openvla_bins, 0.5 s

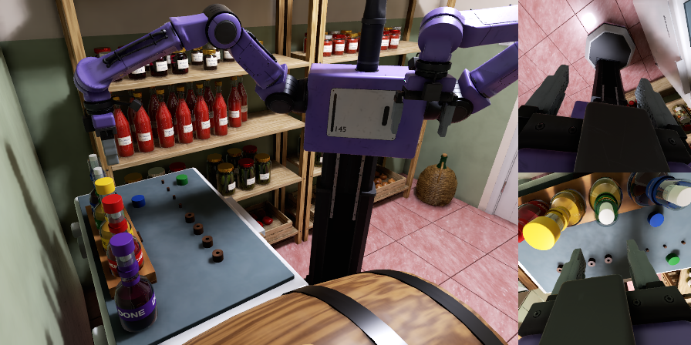R -400 -46 923, 1 89 46, -46 -41 79, 59. L 369 -102 794, 0 88 47, -98 -8 16, 94. Base. Camera 1522, 0 -88 -47

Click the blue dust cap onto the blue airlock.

121 164 215 128 137 132 159 128 128 128 128 128 128 255 128 128 128
